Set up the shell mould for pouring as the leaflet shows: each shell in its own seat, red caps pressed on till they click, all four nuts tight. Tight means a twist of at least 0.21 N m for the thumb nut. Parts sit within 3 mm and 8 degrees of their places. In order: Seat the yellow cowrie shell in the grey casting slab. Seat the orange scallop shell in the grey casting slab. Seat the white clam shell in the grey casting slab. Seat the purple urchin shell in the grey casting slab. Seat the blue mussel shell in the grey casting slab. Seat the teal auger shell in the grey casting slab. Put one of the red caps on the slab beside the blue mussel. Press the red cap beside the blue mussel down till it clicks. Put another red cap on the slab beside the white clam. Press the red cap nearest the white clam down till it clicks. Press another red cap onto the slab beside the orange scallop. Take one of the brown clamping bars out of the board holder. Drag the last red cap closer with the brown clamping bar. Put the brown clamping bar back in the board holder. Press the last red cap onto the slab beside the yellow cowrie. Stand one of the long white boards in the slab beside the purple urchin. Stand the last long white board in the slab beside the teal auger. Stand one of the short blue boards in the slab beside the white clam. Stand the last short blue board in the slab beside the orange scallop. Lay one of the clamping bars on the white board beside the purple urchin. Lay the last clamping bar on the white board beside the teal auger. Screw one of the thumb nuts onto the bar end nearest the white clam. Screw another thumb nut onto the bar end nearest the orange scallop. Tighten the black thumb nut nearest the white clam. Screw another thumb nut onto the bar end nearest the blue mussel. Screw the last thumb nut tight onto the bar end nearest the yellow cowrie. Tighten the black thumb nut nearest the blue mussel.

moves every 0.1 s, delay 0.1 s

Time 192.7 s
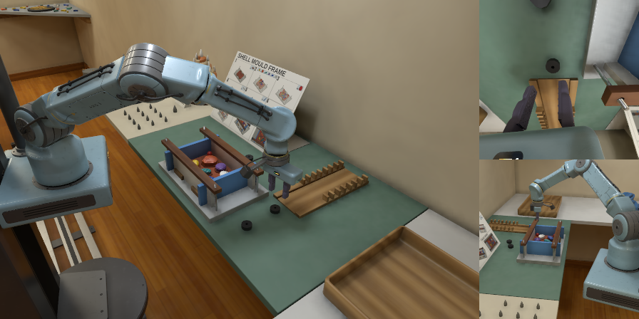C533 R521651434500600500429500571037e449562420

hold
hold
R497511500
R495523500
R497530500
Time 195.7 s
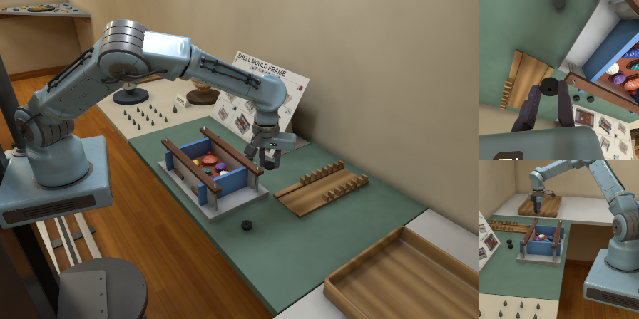C533 R514633440500600500401500515029e441550419

R486499515500456500500
R489500510500467501500
R494500506500480501500
R497500503501491500500
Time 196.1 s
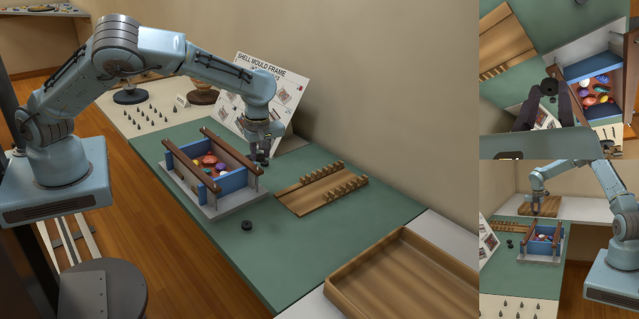C533 R509632446500600499409499458029e439548418

hold
R500500500500500500500
hold
R500501500
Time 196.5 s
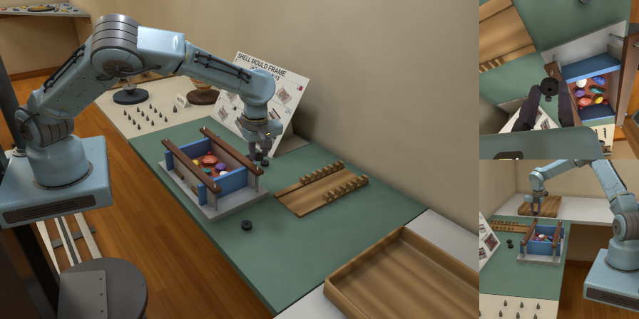C533 R508632446500600500411500454029e438548417

R500502499
R500504499
R500505500
R500506500
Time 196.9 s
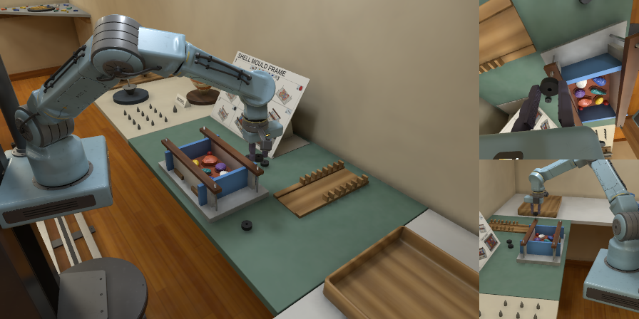C533 R508633446500600500411500454029e439548417

R500505500
R500505500
R500505500
R500506500e502504496
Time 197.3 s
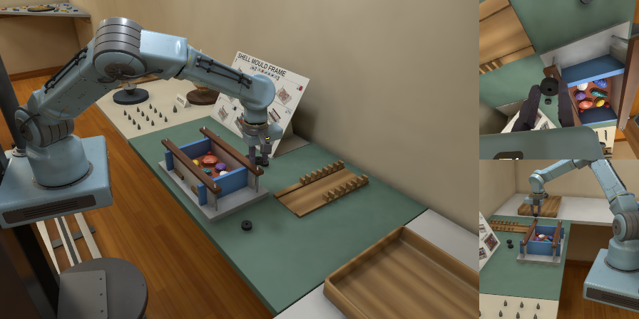C533 R508636446500600500411500454029e439549417

R500505500e502504496
R500505500
R500505500
R500505500
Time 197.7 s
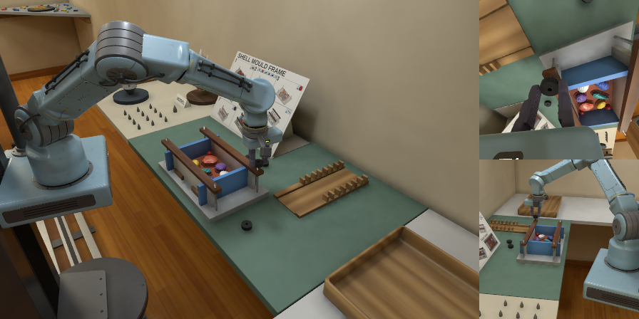C533 R508638446500600500411500454029e440551416

hold
hold
hold
R499501503500521500500e500488519
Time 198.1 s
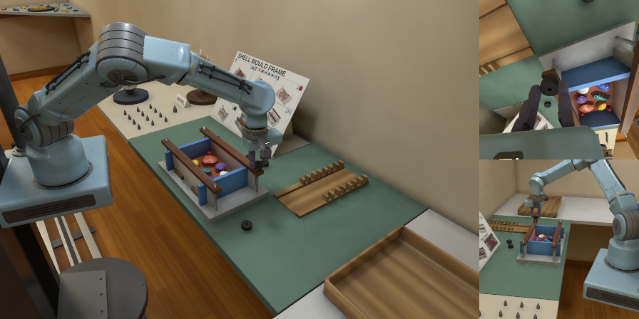C533 R508639446500600500411500454029e441551416

R498501506500542500500e500482530
R499499507499550500500
R501500507500552500500
R502501507500553500500
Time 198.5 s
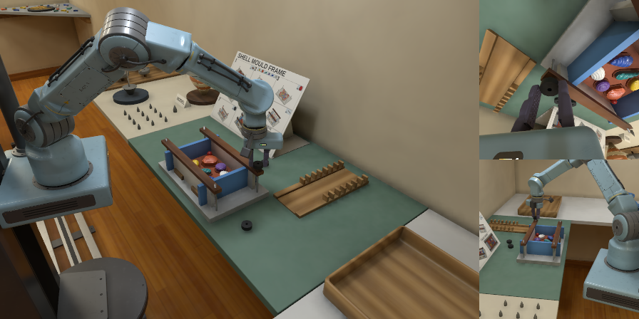C533 R508639448500600500401500513029e441546425

R503500506500554499500
R505500506499554500500
R506500505500554500500
R507500504500555500500e504499515
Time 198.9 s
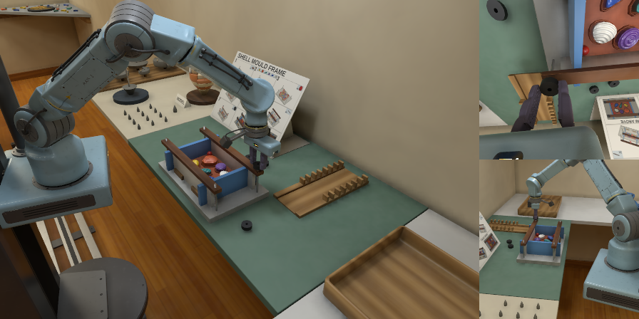C533 R509639451499600500442500581029e442544433

R507500502500556500500e504500515
R508501500499555500500e504501516
R508500499499555500500
R508500497500555500500
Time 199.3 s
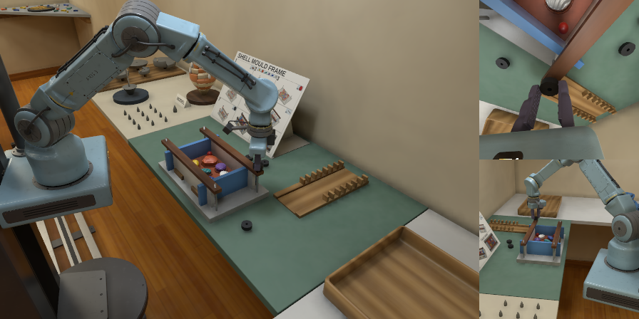C533 R512639451500600500522500598029e443544440

R507500496499556500500
R506500495499555500500
R505500493499555500500
R503500492499556500500
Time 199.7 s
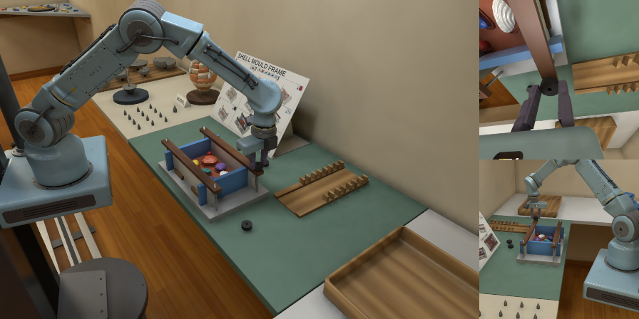C533 R514639450500600500587500549029e445544447

R502500492499556500500
R500501492499555501500e501501512
R498501492499556501500
R496501493500556501500
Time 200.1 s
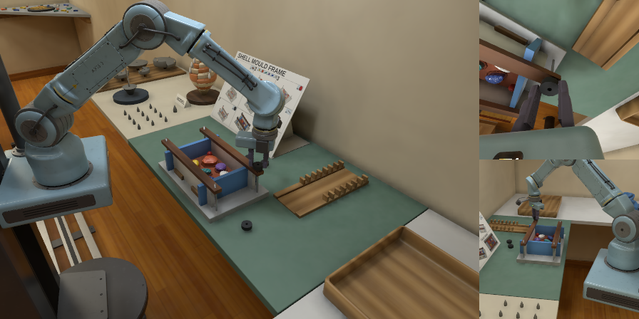C533 R515639447500600500594500467029e445544453

R495501494500556501500
R494501495500556501500
R493502496500556501500
R492502498500556501500e500502518
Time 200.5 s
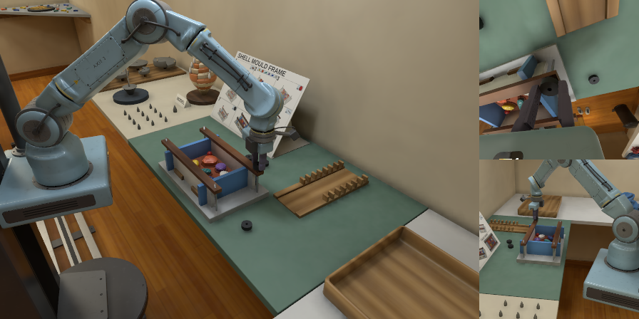C533 R513639445501600500537500407029e445544461

R492502499500555502510e500503518
R494502500500541502507e500503515
R497501500500518501500
R500501498500489500500
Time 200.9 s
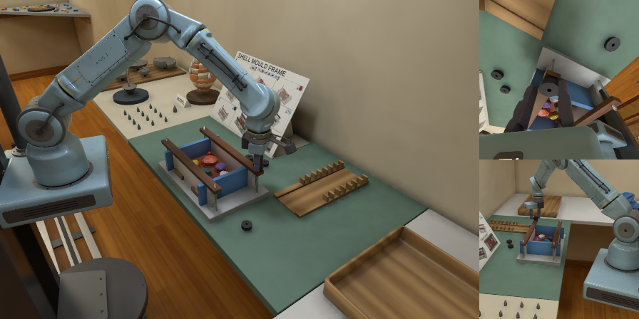C533 R510639444500600500470500404036e445545468

R505501497500462500500
R508500498500448499500
R508500501500445499500
R507499504500444500500
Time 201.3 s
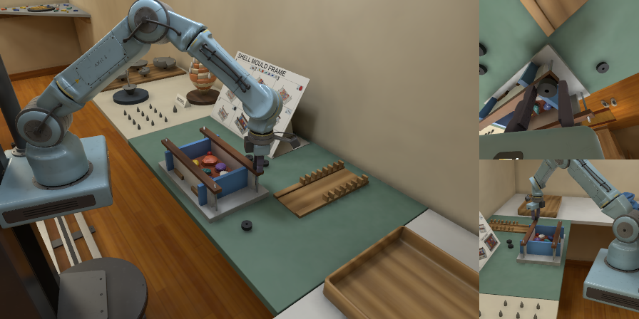C533 R513640443500600500526500404036e446545464

R507500505500444500500e501501479
R506500506501444500500
R504499506501444500500
R503499508500444500500
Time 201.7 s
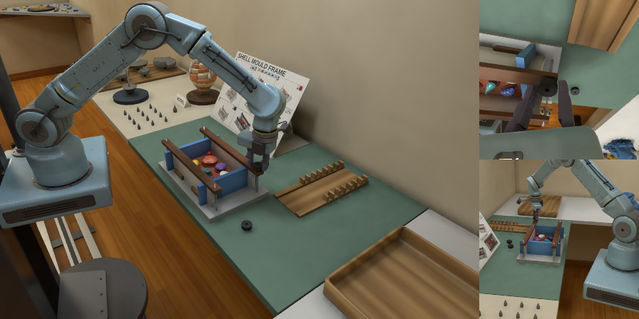C533 R515640446500600500590500456036e446545455

R501499509500445500500
R499500509500444500500
R497500508501444500500
R496500507501445500500
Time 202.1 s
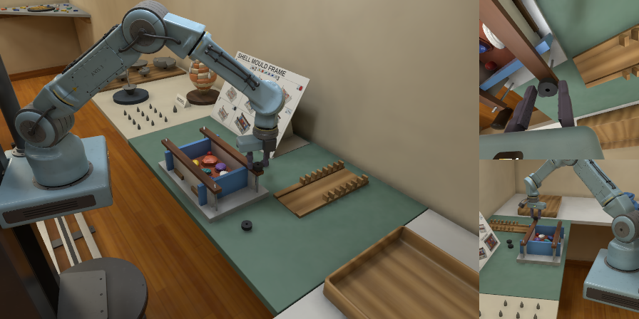C533 R515640449500600499592500539036e446545450

R495500506500445500500e497498483
R493500505500444500500
R492500503500445500500
R492499502500445499500
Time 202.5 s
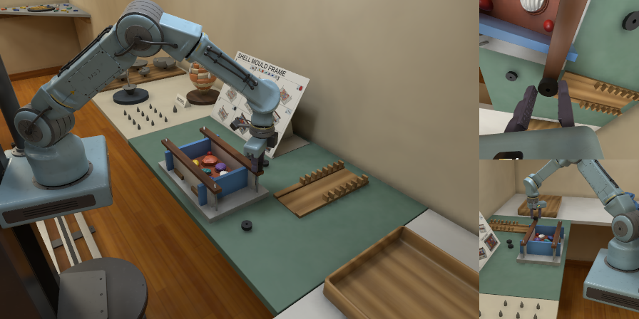C533 R513640452500600500533501595036e444544443

R492499500501444500500
R492499497500444500500
R493501496500445500500e496502479
R494500495500445500500
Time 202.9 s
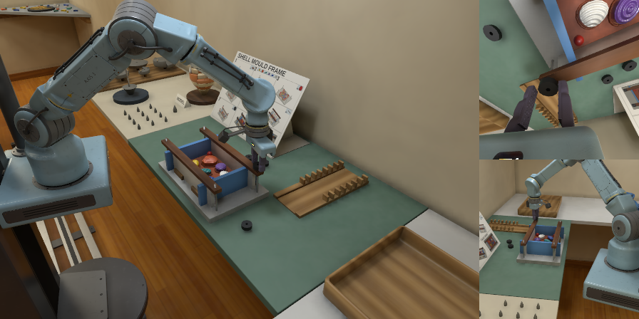C533 R509640451500600499451501587036e442543436

R495500493500446500500
R496499494500447500500
R497500493500448500500
R500501492500450500500
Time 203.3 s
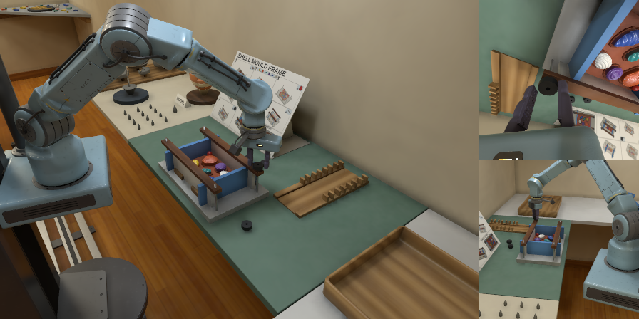C533 R507639449500600499403500524036e441545428

R503500493500451500500e500512479
R504499494500455500464e501513480
R503500496500472501500
hold
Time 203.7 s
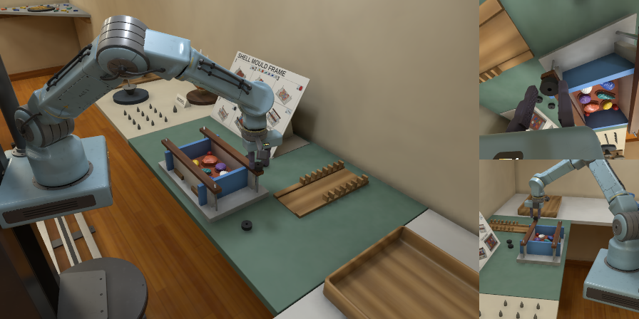C533 R508640446500600499410500457030e441549420

R500500501501499500500
hold
R499500501500500500500
hold
hold
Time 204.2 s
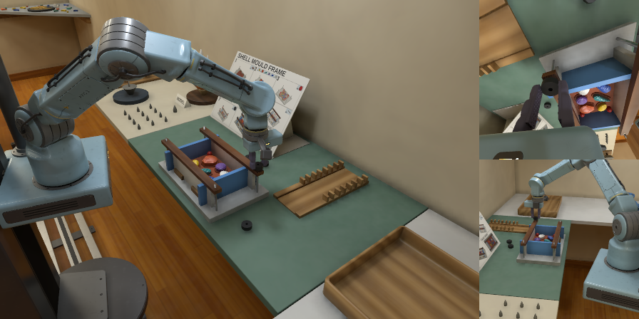C533 R508640446500600500411500454027e441549419

R499501503500521500500e500492514
R498501506500543500500
R499501507500551500500
R501501507500553500500
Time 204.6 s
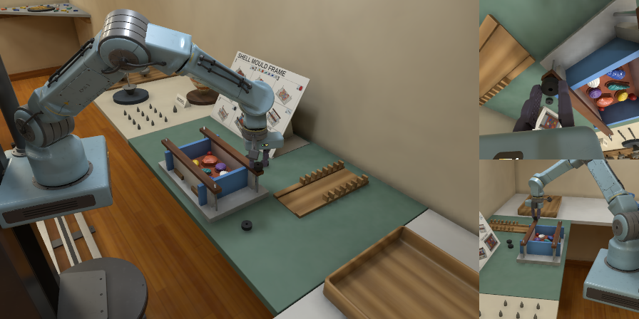C533 R508639447500600500400500493027e441547424

R502501507500554500500
R504502507500553500500
R505502506500554500500
R506502505500555500500
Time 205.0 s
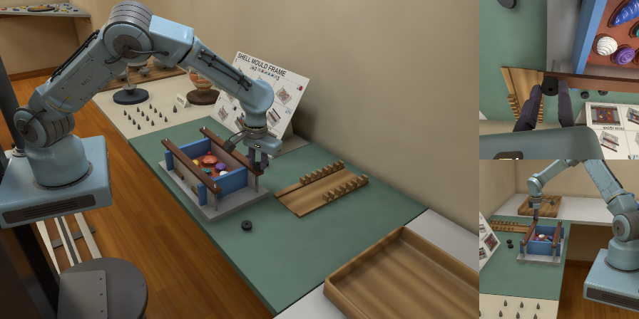C533 R508639450500600500426500567027e441544432

R508502503500556500500
R508502502500556500500e505501516
R509502500499556500500e505502515
R509502498499556500500
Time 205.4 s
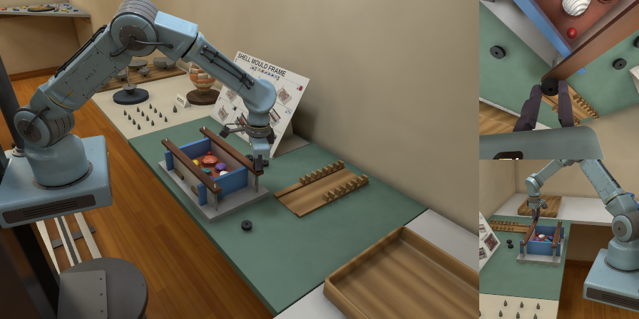C533 R511639451500600500500500600027e443543439

R508503497499557500500
R507503495499557500500
R506503493499557500500
R505503492499556500500
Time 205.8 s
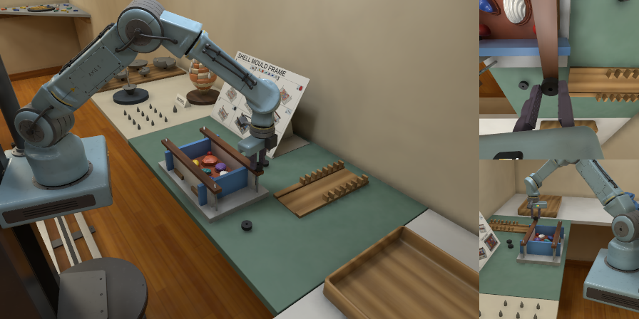C533 R514639450500600500575500566027e444543447

R503503491499556501500
R502503491499556501500e503503512
R500503491499556501500
R498504491499557501500
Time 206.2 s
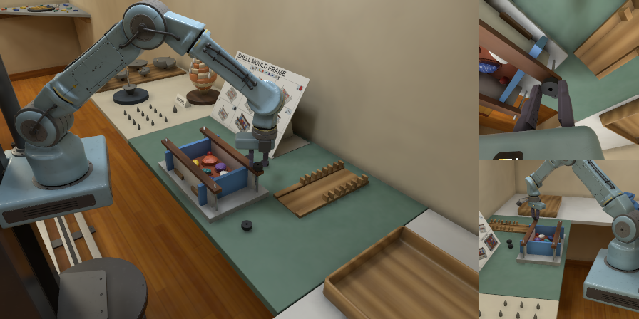C533 R515639448500600500599500488027e445544453

R496504491499556501500
R494504492500556501500
R493504494500556501500
R492504495499556501500
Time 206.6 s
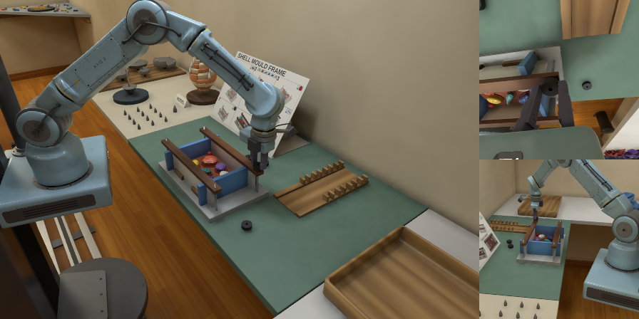C533 R514639445501600500556500417027e446545460

R491504497499556502500
R491505498499556502510e501505519
R492505499499542502509
R495504500500520501500
